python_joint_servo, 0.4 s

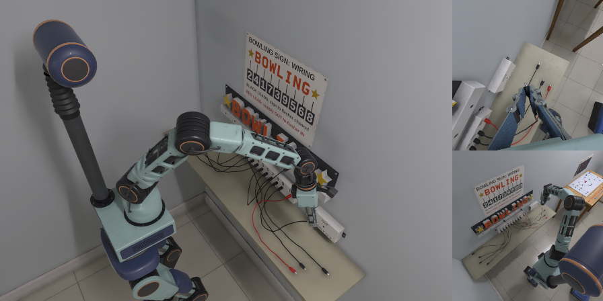R joints 59 33 29 91 -27 46 28, 498 -381 222, 18 -20 -96, -74 -67 0, 12. Torso joints 375. Base. Camera -145 -784 1205, 41 60 -68, 83 -56 1
arm.servo_j([1.024, 0.580, 0.511, 1.585, -0.464, 0.811, 0.492])
arm.gripper.move(0.012)
torso.move(0.375)
base.move(0.000, 0.000, 0.000)

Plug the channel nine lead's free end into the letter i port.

arm.servo_j([1.083, 0.394, 0.703, 1.804, -0.358, 0.787, 0.215])
arm.gripper.move(0.000)
